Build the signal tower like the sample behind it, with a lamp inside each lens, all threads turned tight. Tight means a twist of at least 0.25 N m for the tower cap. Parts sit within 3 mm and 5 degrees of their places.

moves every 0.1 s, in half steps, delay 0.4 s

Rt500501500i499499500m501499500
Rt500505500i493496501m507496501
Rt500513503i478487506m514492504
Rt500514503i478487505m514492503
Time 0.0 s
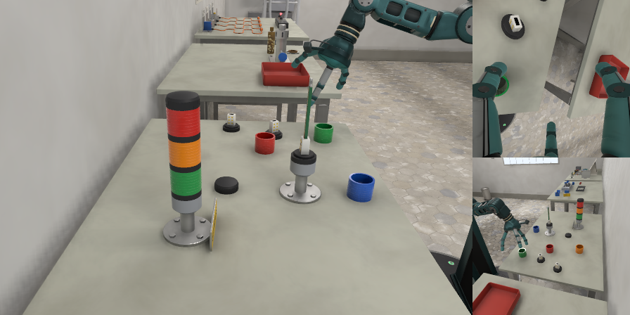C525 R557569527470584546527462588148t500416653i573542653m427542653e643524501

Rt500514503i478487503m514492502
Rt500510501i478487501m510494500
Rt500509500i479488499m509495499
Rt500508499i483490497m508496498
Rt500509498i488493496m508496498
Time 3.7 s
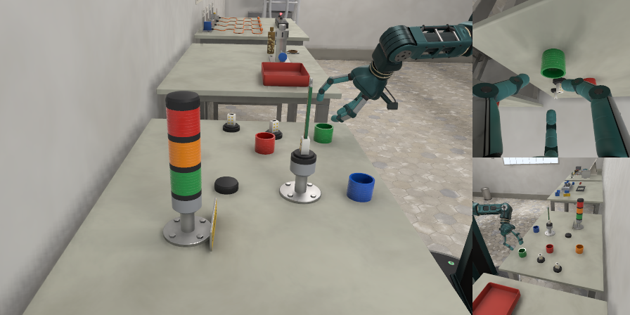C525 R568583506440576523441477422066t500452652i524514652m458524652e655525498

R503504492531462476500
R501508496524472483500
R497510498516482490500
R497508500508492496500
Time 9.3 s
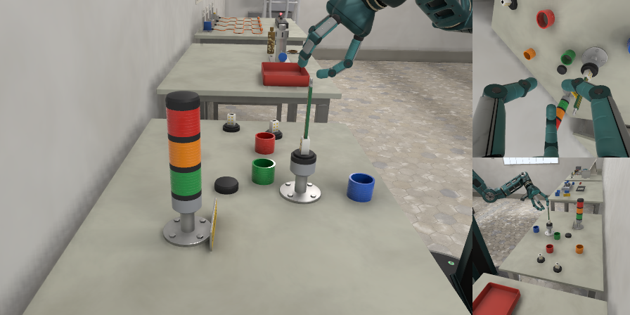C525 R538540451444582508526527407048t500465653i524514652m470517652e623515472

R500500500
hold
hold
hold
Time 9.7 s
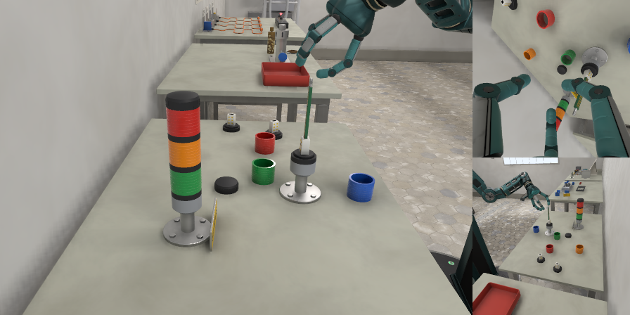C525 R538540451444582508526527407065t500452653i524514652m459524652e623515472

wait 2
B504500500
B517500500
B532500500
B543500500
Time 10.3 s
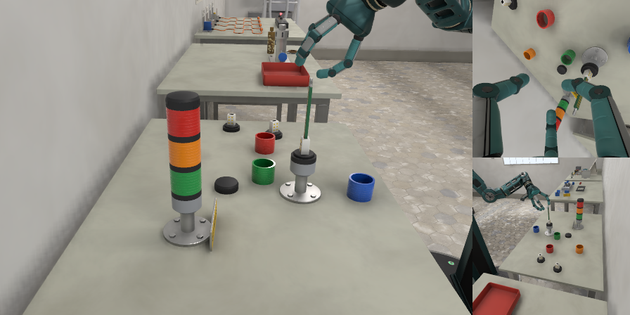C525 R538540451443582508526527407066t500452653i524514652m458524652e623515472

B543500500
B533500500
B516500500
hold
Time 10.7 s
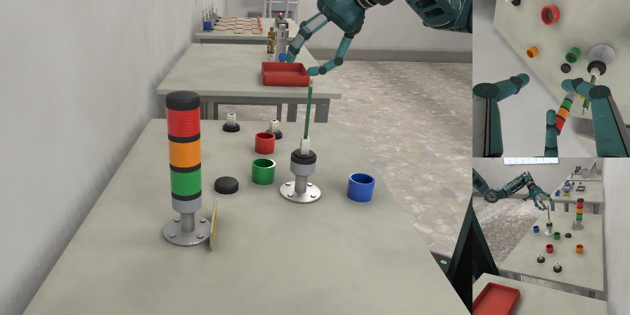C525 R528539453443582508526527407066t500452653i524514652m458524652e612515474

hold
hold
hold
hold
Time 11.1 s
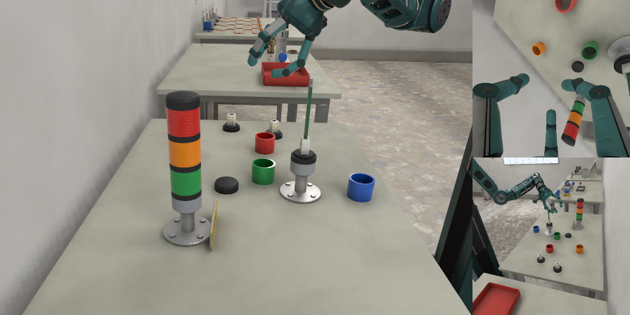C525 R516541455444583508526526407066t500452653i524514652m458524652e603515476

hold
hold
hold
hold
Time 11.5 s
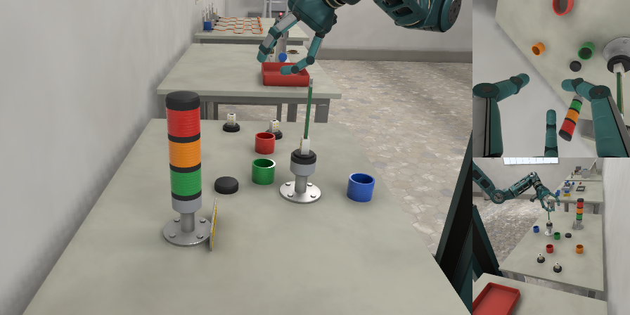C525 R518540455444582508526527407066t500452653i524514652m458524652e604515476

hold
R492516501489506501500
R486532499476512504500
R483544499463518509500
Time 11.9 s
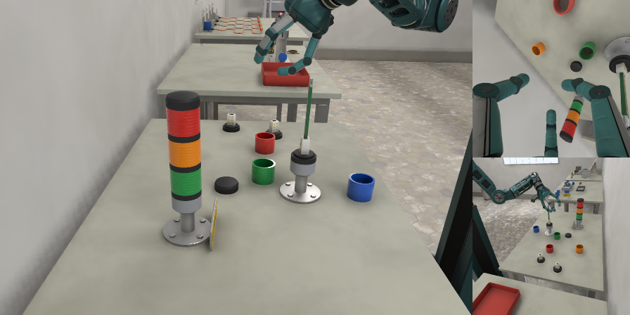C525 R519539455443582508526527407066t500452653i524514652m458524652e604515476

R482548496452524513500
R481546495445530515500
R478544495443534514500
R476538499443536511500
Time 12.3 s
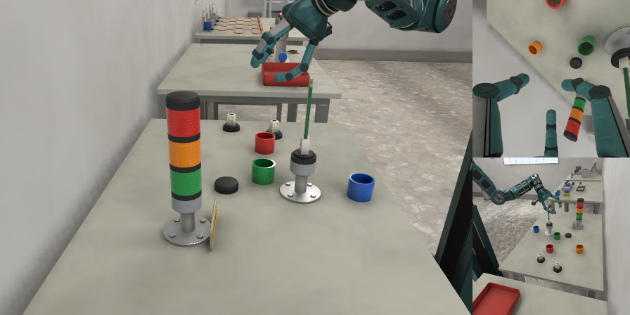C525 R516545455441581500518513402066t500452653i524514652m458524652e604516478

R479532501444538510500
R482526504447540509500
R484522508447542509500
R484520510447544506500
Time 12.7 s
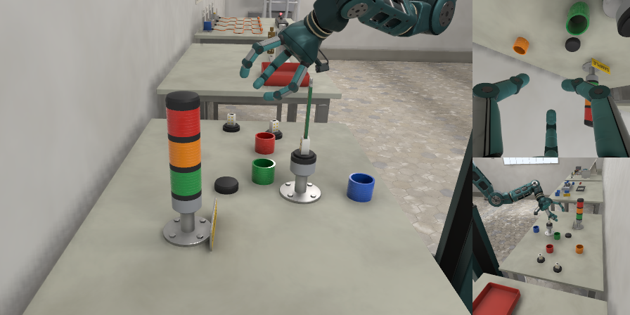C525 R511554453430570484495473404066t500452653i524514652m458524652e605517482

R486518514448546505500
R486518517451546504500
R488518519452548503500
R491518521452548500500
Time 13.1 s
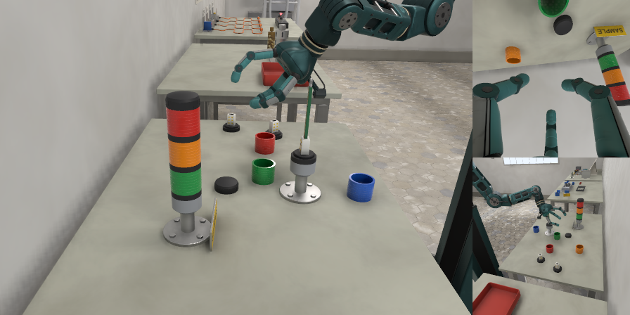C525 R507559455420558482471438427066t500452653i524514652m458524652e605518485

R494518523452548500500
R496520525453550499500
R499522524454550497500
R501522524455550495500
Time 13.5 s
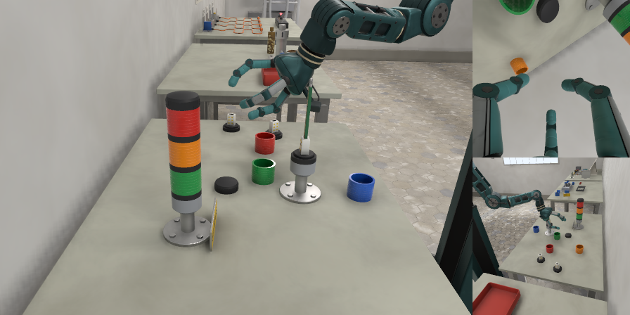C525 R505563459414551492454417467066t500452653i524514652m458524652e605518487

R504524524455550493500
R504524524456552491500
R507524521457552489500
R511524519457552489500
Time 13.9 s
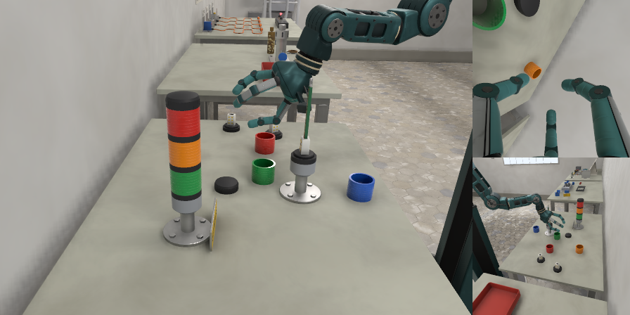C525 R504568464414551507450415514066t500452653i524514652m458524652e605519489

R513528516456550488500
R514528514457550487500
R516526512458552485500
R518524506457552484500
